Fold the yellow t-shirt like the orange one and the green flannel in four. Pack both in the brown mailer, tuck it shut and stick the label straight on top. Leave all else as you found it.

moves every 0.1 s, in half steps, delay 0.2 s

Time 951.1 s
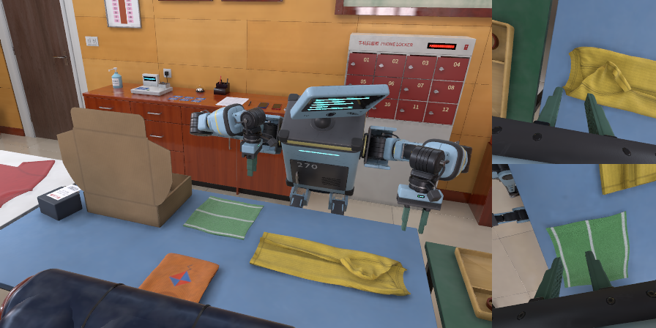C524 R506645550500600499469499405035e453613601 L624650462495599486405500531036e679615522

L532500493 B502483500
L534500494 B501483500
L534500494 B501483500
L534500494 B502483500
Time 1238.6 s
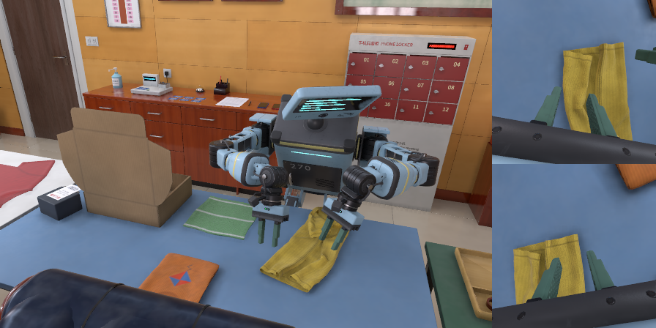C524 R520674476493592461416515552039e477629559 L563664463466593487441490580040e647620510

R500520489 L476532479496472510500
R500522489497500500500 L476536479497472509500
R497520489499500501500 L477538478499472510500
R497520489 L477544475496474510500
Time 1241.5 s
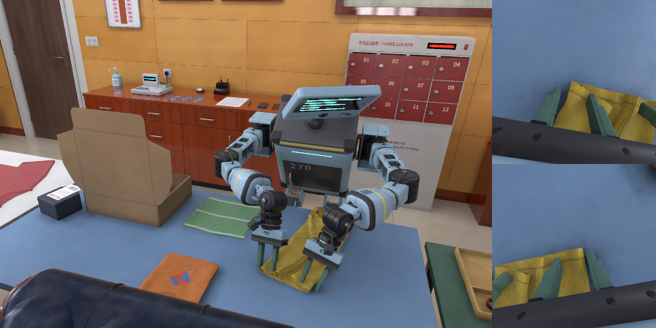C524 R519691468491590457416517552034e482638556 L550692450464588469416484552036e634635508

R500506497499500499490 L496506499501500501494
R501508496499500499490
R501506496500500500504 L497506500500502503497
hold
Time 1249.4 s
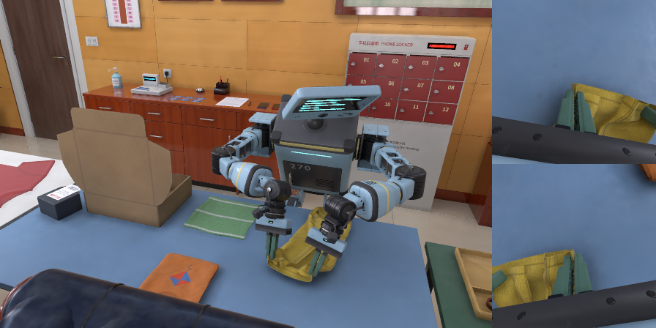C524 R523682472490588454415517551004e479634558 L553683455464588470415483550004e640631508

R524456535497502500500 L526456537
R524456535496500501500 L526458537497498503500
R524458535496500501500 L523458537496498504500
R524458535496500501500 L523456537
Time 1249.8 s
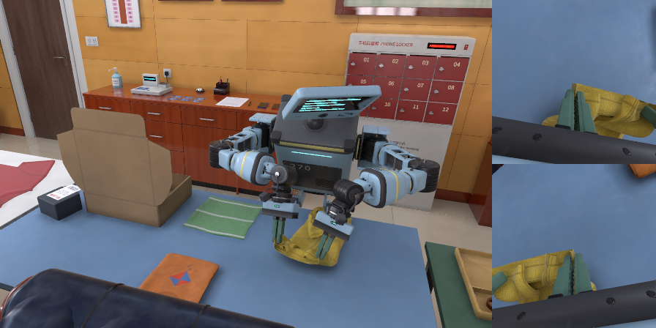C524 R528672480490587452416518551004e477628559 L558673462463587469415482550004e650625510

R524460535496500501500 L524458535497498503500
R524460535496500501500 L524460535496498504500
R524460535496500501500e504470504 L524462538497498503500e537480517
R526460537494500503500 L526462539497498503500e537480517
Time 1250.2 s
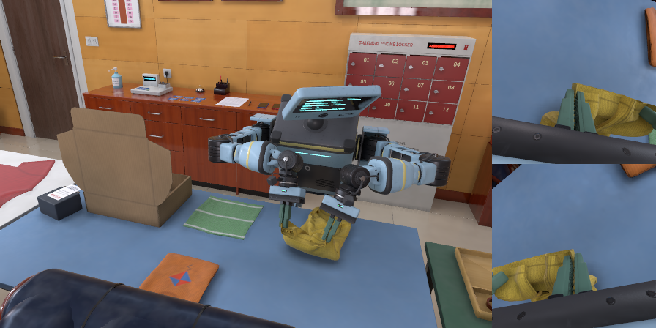C524 R534663488489585449415519550004e476623560 L564664470461585466415481549004e659621512

R526464539494502503500 L526464539496498504500e538482518
R527468541494502503500 L524466541496498504500
R527466541494500503500 L526466542494498503500
R527468541496500504500 L527470544494498503500
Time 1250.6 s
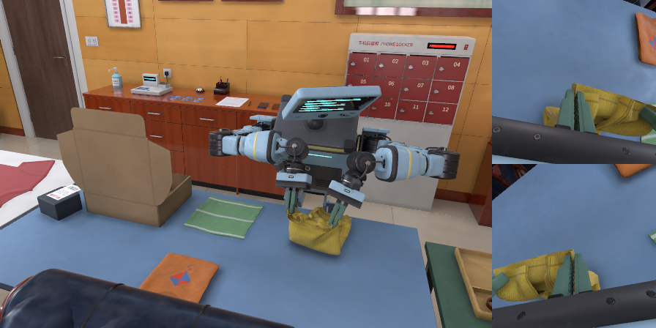C524 R540653497487582445415520550004e478616561 L570654480458582462415480549004e669616517

R526470539496500504500 L524470541494498503500
R517482525 L516484527
hold
hold
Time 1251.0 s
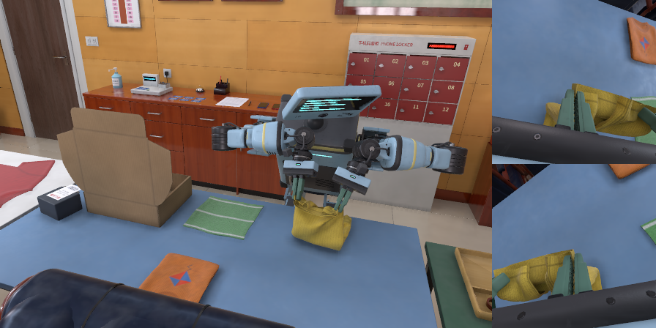C524 R545647505485580442415520549004e480612560 L575648488457580458415480548004e675615520

hold
hold
hold
hold
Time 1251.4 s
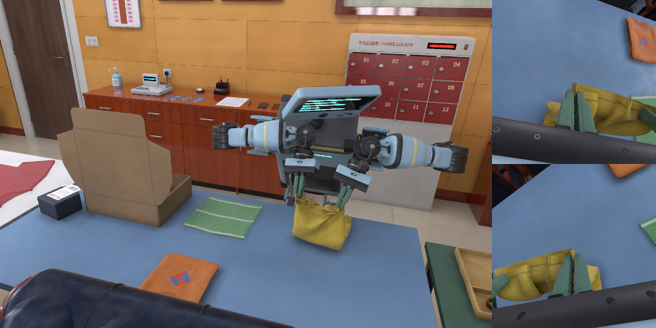C524 R546646506485580442415520549004e481612560 L576647489457580458415480548004e675614520

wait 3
R499500499 L499498499 B499500500
R497500497 L496498496 B498501500
R496500496 L496500496 B497501500
R494500494 L496500493 B496502500
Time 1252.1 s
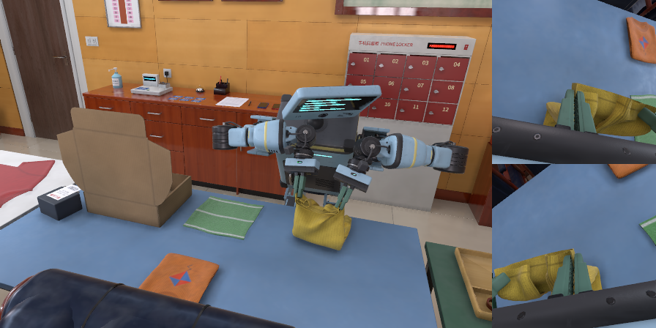C524 R546646506485580442415519549004e481612560 L576647489457580458415480548004e675614520

R493500493e496494504 L494500492 B496502500
R491500492 L491500492 B495502500
R490500490 L490500490 B494503500
R489500489 L489500489 B493503500
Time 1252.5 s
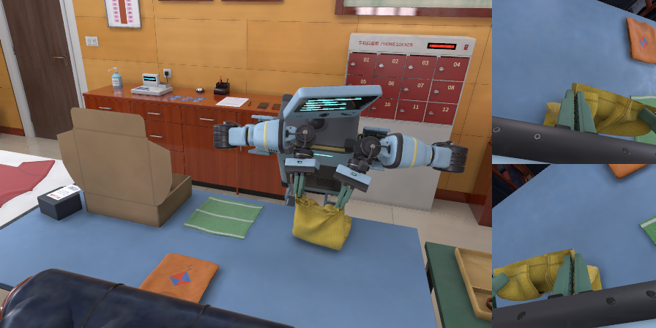C524 R546646506485580442415519549004e481612562 L576647489457580458415480548004e675614521

R489500486 L490498487 B492504500
R487500485 L487500487e487494496 B491504500
R486500486 L487500485e487494496 B490504500
R486500486499500499500 L486498483e484500493 B490504500
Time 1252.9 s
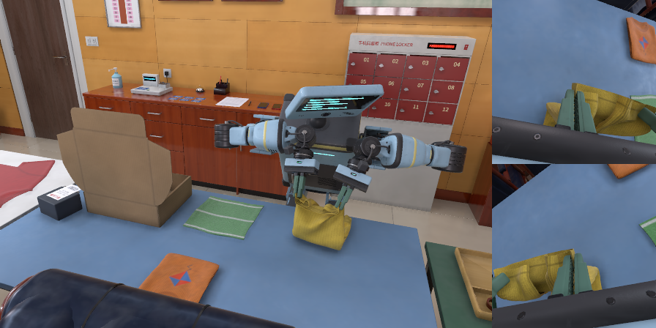C524 R546646506485580442415519549004e483612566 L575647489457580458415480548004e675614522

R484500482 L484500482e484500493 B489505500
R483500480 L483500480e484500493 B488505500
R483500480 L483500480e482498493 B488505500
R481498482 L481498482 B487506500
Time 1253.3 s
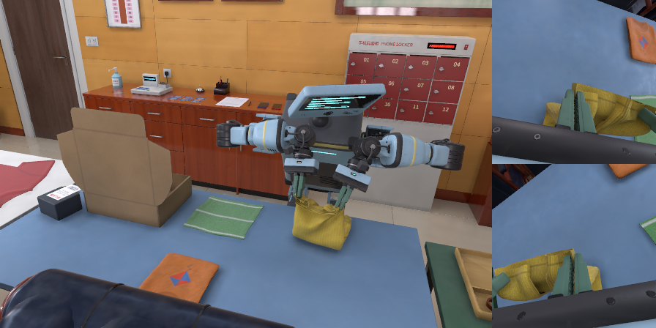C524 R546646506485580441415520549004e484613569 L575647489457580458415480548004e674614524

R480500478 L481500479 B487506500
R481500479 L480500478 B486506500
R480500478 L479500476 B486506500
R479498476 L477500478 B486507500
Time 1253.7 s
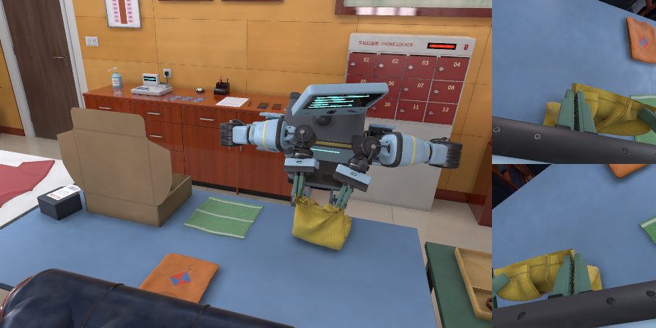C524 R546646506485580441415520549004e487614576 L576647489457580458415480548004e674614528

R479498476 L479498476499500501500 B485507500
R479500476 L480500475 B485506500
R477500478 L479500476 B485506500
R476500476 L477500478 B485507500
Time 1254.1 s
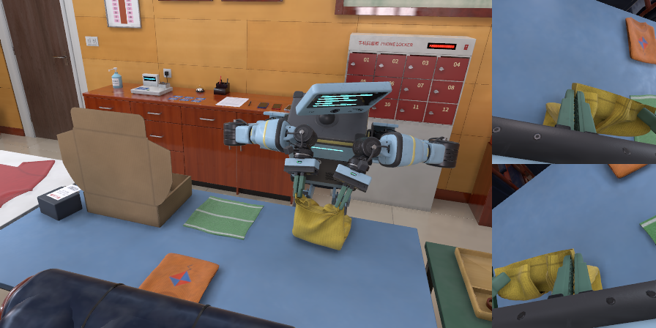C524 R546646506485580441415520549004e490615580 L575647489457580458415480548004e673614531

R477500475e497496503 L477500475 B484507500
R480500475 L480498475 B484507500
R479498476 L479498476 B484507500
R477502475 L477500475e472496497 B485507500
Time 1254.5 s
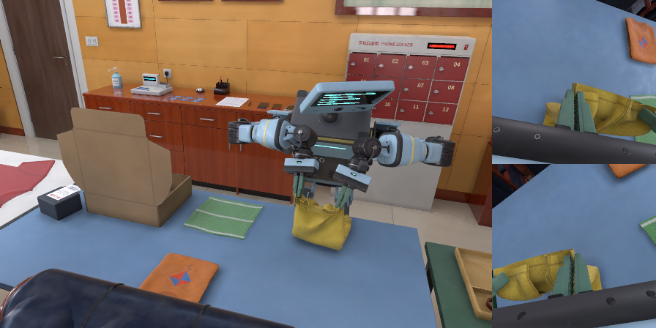C524 R546646506485580441415520549004e494616586 L575647489457580458415480548004e672614535

R477500475 L477500475 B485507500
R479500476 L479498476 B485506500
R479498476 L479498476 B485506500
R480498478 L479500479 B486506501
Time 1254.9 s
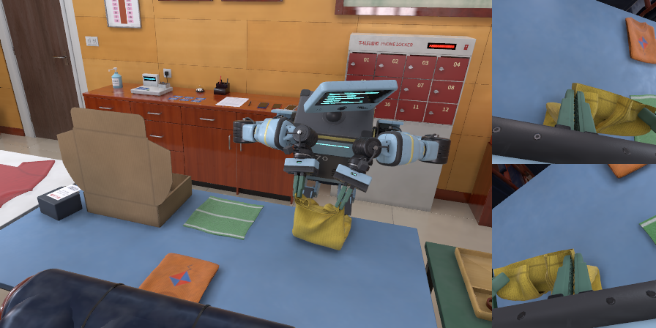C524 R546646506485580442415520549004e500617593 L576647489457580458415480548004e670614541

R479500476 L479500476 B486507500
R480500478 L480500478 B486506500
R480500480 L481500479 B486506500
R480500480 L481500479 B487506500
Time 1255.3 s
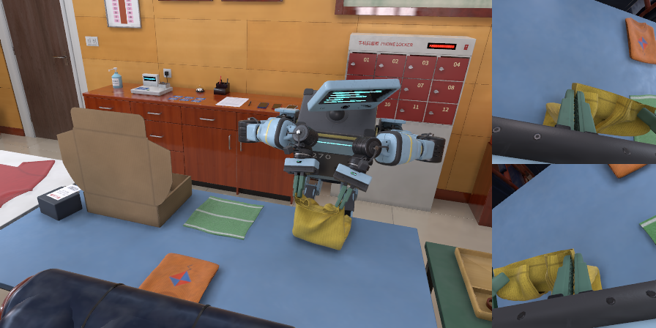C524 R546646506485580441415520549004e506618597 L576647489457580458415480548004e668615545

R483500480 L483500480 B488505500
R484500482e504496496 L484500482 B489505500
R483500483e504496496 L483500483 B489505500
R486498483e504498496 L484498485 B489505500
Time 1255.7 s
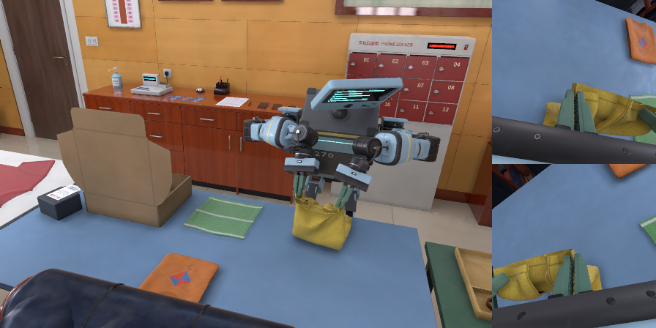C524 R546646506485580442415520549004e511618601 L576647489457580457415480548004e666616550

R487500485 L487500485 B490504500
R489500486 L486500486 B491504500
R487502487 L487502487 B492503500
R489500489 L490500487 B493503500
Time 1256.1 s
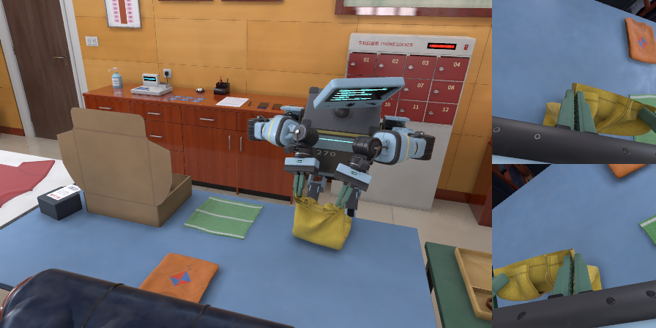C524 R546646507485580441415520549004e514618603 L576647489457580457415480548004e664616553

R490500490 L491498489 B494503500
R493500490 L491500492 B495503500
R494500492 L494500492 B495502500
R494500494 L494500494 B496501500
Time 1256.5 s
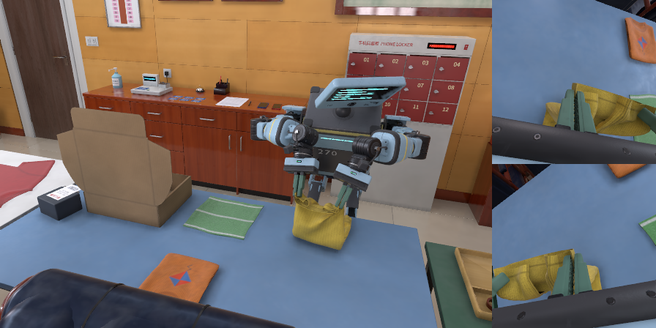C524 R546646507485580441415520549004e517618605 L576647489457580457415480548004e661617557

R494500497 L494498497 B497501500
R497500497 L497500497
R500500497 L500500497 B499501500
hold
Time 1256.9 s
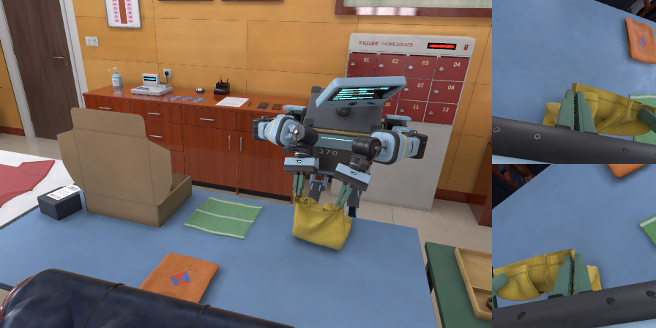C524 R546646507485580441415520549004e519619606 L575647490457580457415480548004e660617559

hold
hold
hold
hold
hold
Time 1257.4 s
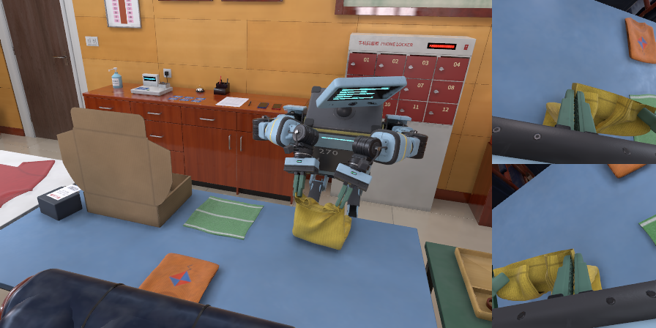C524 R546646507485580441415520549004e520619606 L576647489457580457415480548004e660617559

hold
R510490518493500504500 L511490517493498504500
R523480537486502506500 L524480535487496507500
R530482546484502507500 L531482548486496509500
R529496548487502507500 L530498552489496509500
R526514548489502506500 L527514549490498507500
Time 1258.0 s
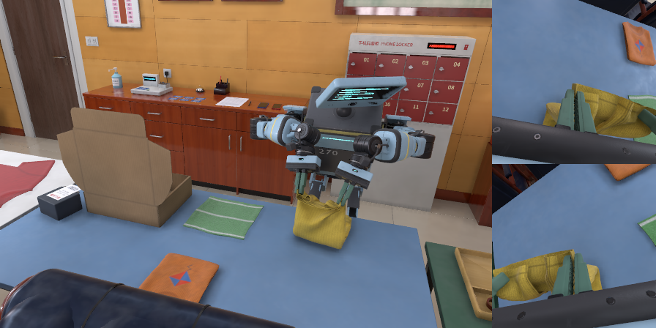C524 R548644510483576437415521548004e516618608 L578645493456576452415480548004e669616558

R524526549492502506500e479504513 L524526549492498506500e558502501
R524532549493502504500 L524532549493498504500
R524532547493502504500 L523532548493498504500
R524536544493502504500 L523536545494498503500
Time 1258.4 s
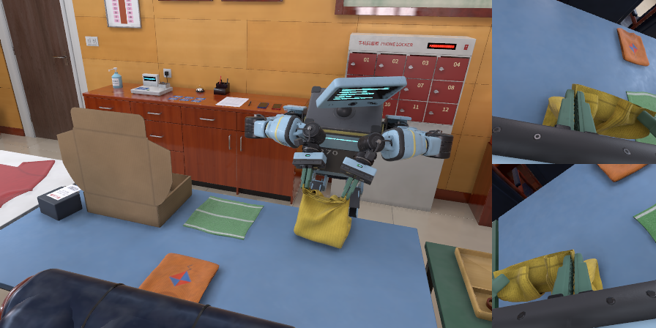C524 R555646521478569431414521547004e511619612 L585647504453569445415479548004e684616557

R521538541494502503500 L523540542494498503500
R520540542494502503500e496510501 L523542542493498504500
R520544542493502504500 L521542544493498504500
R520542539493500504500 L521542541493498504500e523520503
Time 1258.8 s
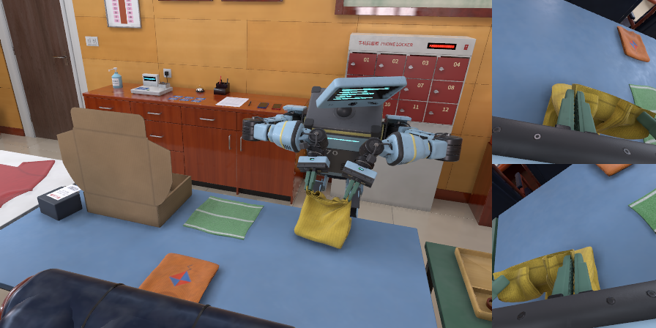C524 R560655532475564427415521547004e508622613 L591656516451564440414479547004e695621557

R520544539494500503500 L520544539493498504500
R521542541493502504500 L519544541494498503500
R521542541494502506500 L520542542494496503500
R520542539496500504500 L521542541494496503500
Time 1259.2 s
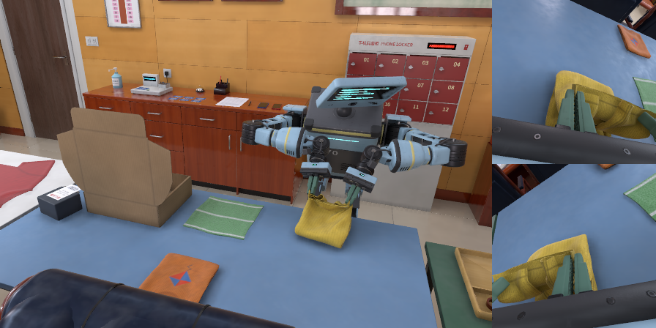C524 R565664542473559424414521547004e509627612 L595665525450559436415479548004e700627558

R519542541494500503500e513522490 L520544539494498503500
R519544541493502504500e515522487 L519544541492498503500
R519544541493502504500e520524486 L519542541492498503500
R514530528e515520490 L513530530496498501500
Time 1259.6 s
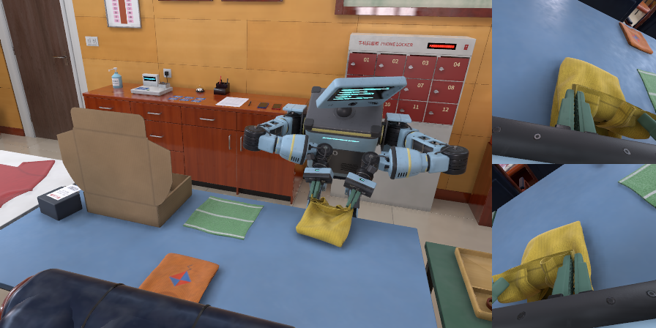C524 R569672549471555422414521546004e510631611 L599673533450555433414479547004e703633558

R506512511 L506514511
hold
hold
hold
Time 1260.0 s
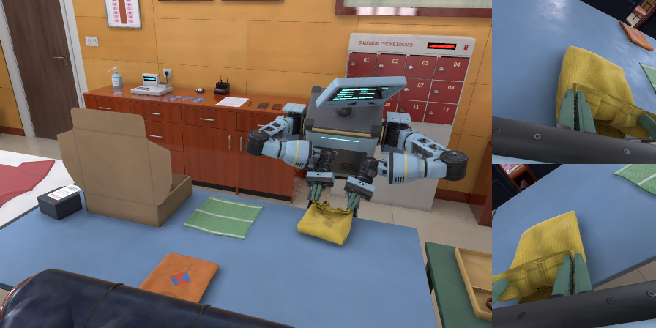C524 R572679555469552420414521546004e513635609 L602679539450552431414479546004e704638558

hold
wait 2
Re496532504
Re493568510
R500502500e496580513
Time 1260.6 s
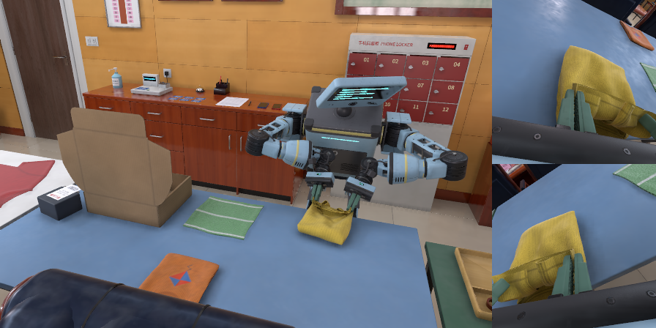C524 R572678555469552420414521546004e513635609 L602680539450552431414479546004e704638558

R500502500e499578516
Re503576517
Re507576518
Re513574518
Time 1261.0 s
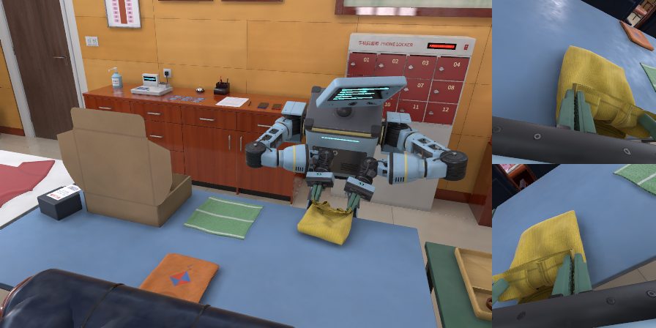C524 R572679555469552420414521547004e512655612 L602680539450552431414479546004e704638558

Re519572521
Re521572524
R503500500499498501500e526568522
Re530566524
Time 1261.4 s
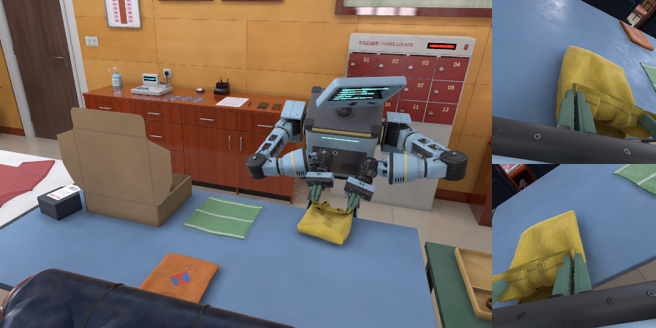C524 R572678555469552420414521547004e516671617 L602679539450552431414479546004e704638558

Re534564525
Re538562527
Re543560528
Re547558529
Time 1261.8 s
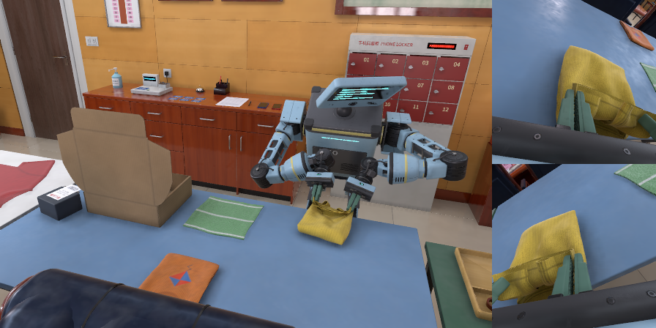C524 R572679555470552420414521546004e524685622 L602680539450552431414479546004e704638558

Re553556532
Re555550532
Re560546531
Re564544532
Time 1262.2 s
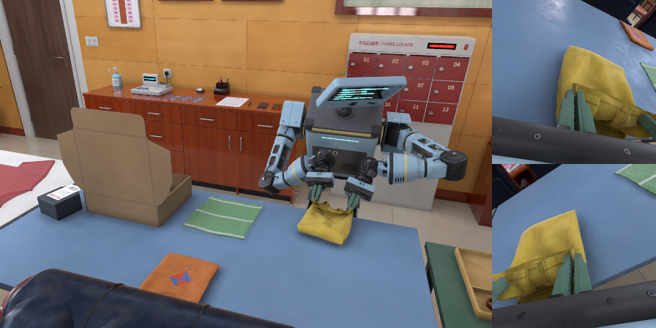C524 R572678555470552420414521546004e532695627 L602679539450552431414479546004e704638558

R503500500e568540533
R503500500e572534535
Re575530535
Re579524536
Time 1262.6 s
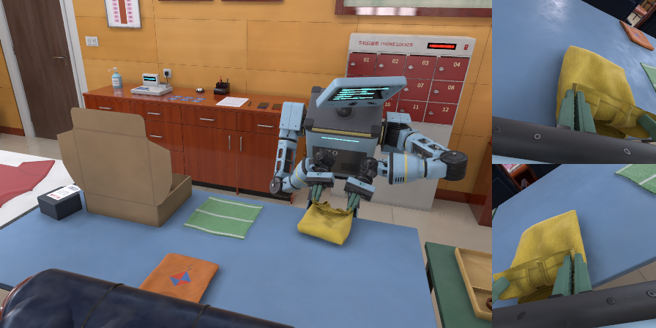C524 R572679555470552420414521546004e550706636 L602679539450552431414479546004e704638558

Re582518536
R501500501499500501500e575512535 L500500500499500501500
R503504506492498509500e534514537 L501504504489502503500
R503506508486494517500 L506506508479504502500
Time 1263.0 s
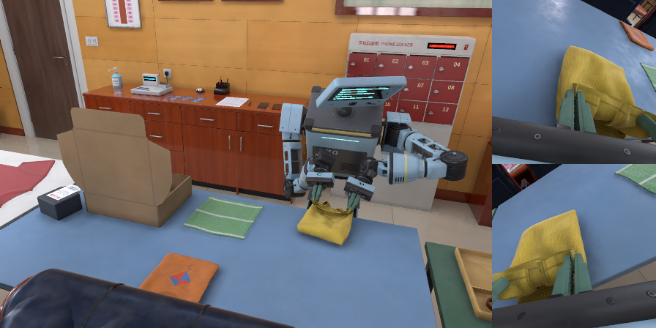C524 R572679555470552420414520546004e564710642 L602679539450552431414479546004e704638558

R504508510483494520500 L506506511473506502500
R506506511482494521500 L504506510472506503500e506522503
R506508511482494521500 L506508508472506503500e503520503
R506508511482494521500 L506508511473506502500
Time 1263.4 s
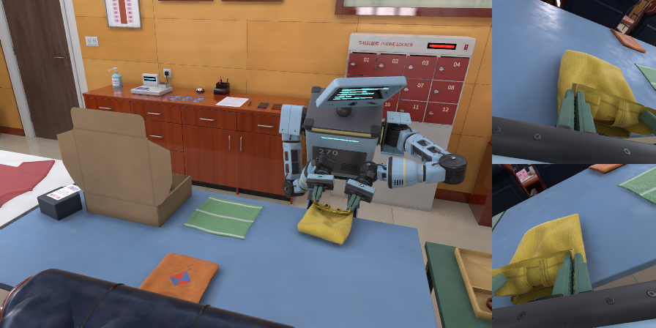C524 R573680557467539414410514541004e565713650 L603681541447539425416486552004e704642559

R506510511482494521500 L506508511473506502500
R506510511482494519500 L506508511473504504500
R506510511479496516500 L506510511475502509500
R506510511476500513500 L506510511475502511500
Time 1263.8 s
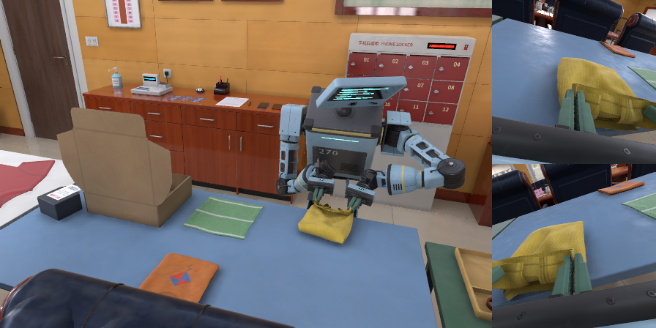C524 R574682560466519408407503535004e555716660 L605683544442520421419496558004e705649560

R506510511476500513500 L506510511473500513500e497534506
R506510511475500514500 L507510513473500513500e492532506
R506510511475500514500 L507510513475500511500e494534509
R507512510477500511500 L506510511477500511500e493532507
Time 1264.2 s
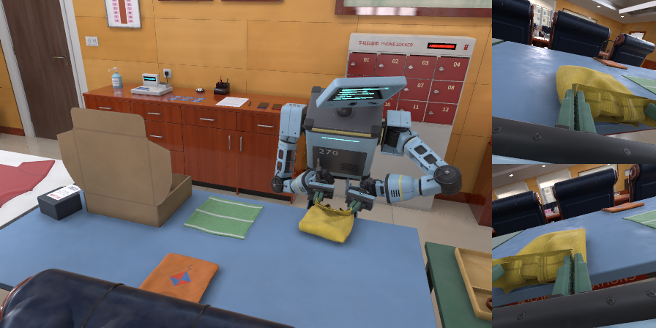C524 R575684562465501406406500535004e551717667 L606685546441501419419500559004e705655562

R504508507486500506500 L504508507486500509500
R500502503494500503500 L501502501494500503500
L500500500
hold
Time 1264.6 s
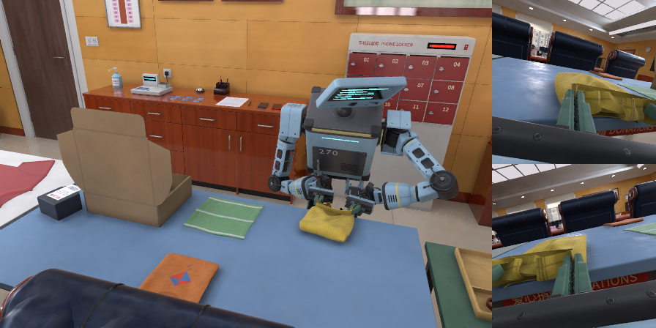C524 R576686564465486407406498535004e547717671 L607686548441486420419501559004e704662563

hold
hold
R500500500501500499518 L500500500500500500519
hold
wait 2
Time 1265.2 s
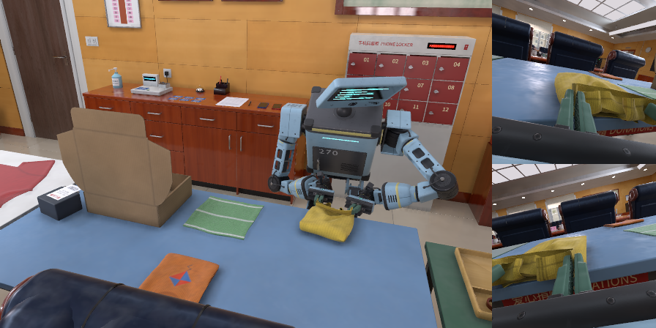C524 R576686564466486407406498535004e547717671 L607686548441486420419502559011e704662563

hold
hold
hold
hold
